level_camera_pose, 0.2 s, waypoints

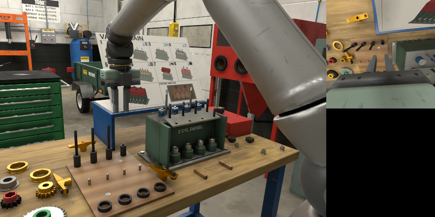R -123 198 725, 1 100 -1, 83 0 55, 23. Base. Camera 366, 1 26 97, 100 -4 0
R469549431501600499583500555023 B500500500

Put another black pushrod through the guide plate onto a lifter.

R461552429500600500583500555023
